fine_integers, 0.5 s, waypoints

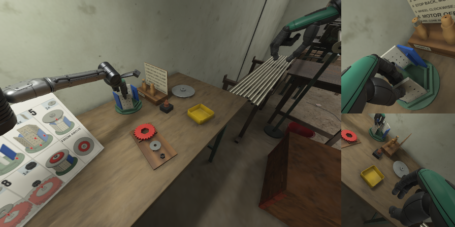R 577 -383 359, 1 2 -100, 58 81 2, 21, tips 14 29 124, 23 65 125, 7 65 125, -10 40 66, -21 39 59. L 718 249 110, 8 1 -100, -96 -26 -8, 1, tips 14 -39 125, 23 -55 126, 6 -55 125, -10 -43 56, -22 -42 51. Base. Head 0 36. Camera 125 0 497, 76 0 -65, 0 -100 0
57678,-38277,35934,9583,29896,294,2125,1443,2871,12405,2348,6525,12543,665,6468,12526,-1003,4042,6636,-2110,3903,5930,71829,24896,10952,-24476,18760,-900,109,1440,-3894,12456,2341,-5503,12573,609,-5504,12542,-1050,-4336,5551,-2200,-4157,5062,0,0,0,-15,6285

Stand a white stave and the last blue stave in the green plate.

57689,-38239,35929,9597,29971,259,2085,1458,2867,12404,2348,6501,12473,662,6472,12522,-1017,4065,6550,-2074,3906,5947,71789,24899,10835,-24521,18795,-790,444,1419,-3642,12490,2335,-5686,12539,624,-5595,12533,-1027,-4283,5553,-2140,-4112,5149,-13,2,-2,-15,6280
